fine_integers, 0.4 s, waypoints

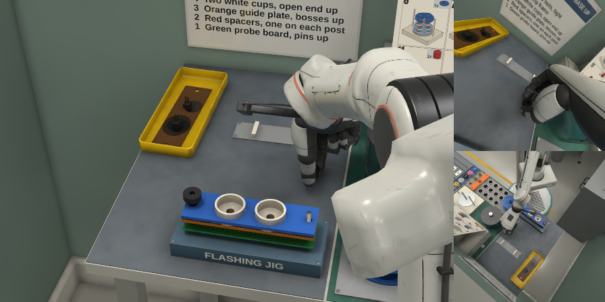R 550 -357 27, 0 0 -100, 56 -83 0, 20, tips 22 44 177, 34 84 178, 9 86 178, -14 57 89, -30 57 80. Base. Camera -105 412 892, 58 -51 -63, -68 -74 -3
55021,-35703,2709,30002,9259,48,1986,2157,4365,17663,3370,8353,17781,889,8610,17826,-1381,5743,8926,-2987,5654,8001,0,0,0

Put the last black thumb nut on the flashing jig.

53702,-34104,9217,30012,9301,24,545,2255,5641,17255,3262,7772,17622,805,7786,17505,-1370,5844,8266,-2961,5827,7480,2,-5,0
